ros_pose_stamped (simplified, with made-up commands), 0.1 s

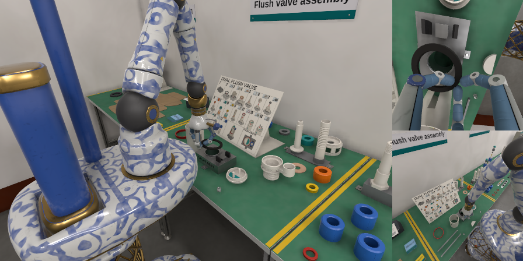R 348 123 85, 1 0 -100, -93 37 -1, 12, tips 0 -15 133, 11 7 132, -11 7 132. Base. Camera -153 -575 593, 51 74 -45, 80 -60 -8
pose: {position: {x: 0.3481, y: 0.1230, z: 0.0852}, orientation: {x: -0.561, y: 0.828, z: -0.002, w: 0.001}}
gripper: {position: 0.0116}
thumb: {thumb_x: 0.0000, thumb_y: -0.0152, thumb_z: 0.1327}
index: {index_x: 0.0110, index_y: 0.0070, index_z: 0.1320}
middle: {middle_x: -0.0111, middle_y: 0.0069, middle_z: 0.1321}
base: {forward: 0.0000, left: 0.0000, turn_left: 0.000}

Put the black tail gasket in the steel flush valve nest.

pose: {position: {x: 0.3488, y: 0.1228, z: 0.0667}, orientation: {x: -0.561, y: 0.828, z: -0.008, w: 0.002}}
gripper: {position: 0.0000}
thumb: {thumb_x: 0.0000, thumb_y: -0.0111, thumb_z: 0.1304}
index: {index_x: 0.0092, index_y: 0.0032, index_z: 0.1300}
middle: {middle_x: -0.0109, middle_y: 0.0033, middle_z: 0.1310}
base: {forward: 0.0001, left: 0.0000, turn_left: 0.000}
